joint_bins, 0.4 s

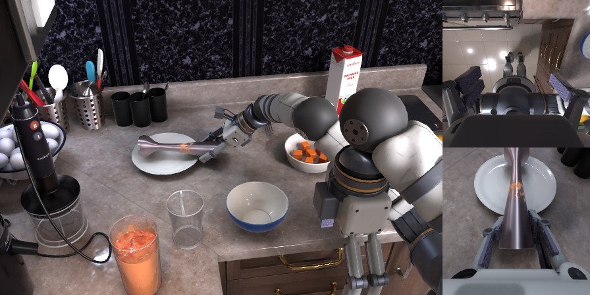R joints 144 27 -64 81 93 -54 76, 407 -662 32, 69 -20 -70, -23 -97 5, 44. L joints 169 -5 65 49 -20 -115 54, 280 -17 320, 0 0 -100, 0 -100 0, 120. Torso joints 428. Camera 489 362 818, -10 -79 -60, -99 13 -1

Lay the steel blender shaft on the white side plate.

128 128 128 128 128 128 128 152 128 128 128 128 128 128 128 255 128
